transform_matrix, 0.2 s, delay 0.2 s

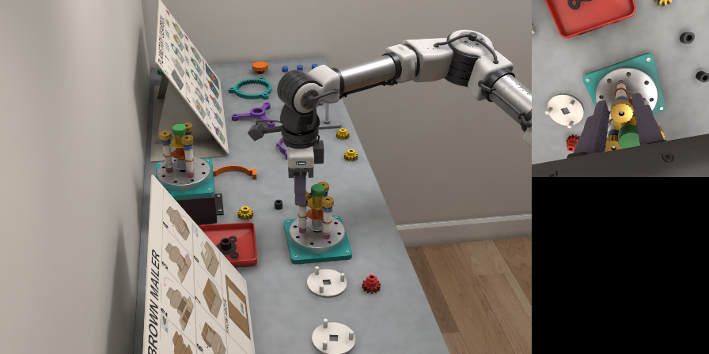R 709 -229 924, 0 0 -100, -12 -99 0, 29. Base. Camera 900 930 1740, -9 -83 -55, -99 12 -3
matrix: 0.992 -0.124 -0.001 0.709 -0.124 -0.992 0.002 -0.229 -0.001 -0.002 -1.000 0.924; gripper: 0.029
base: 0.000 0.000 0.000

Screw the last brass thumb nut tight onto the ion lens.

matrix: 0.708 0.706 -0.004 0.708 0.706 -0.708 0.000 -0.225 -0.003 -0.003 -1.000 0.923; gripper: 0.015
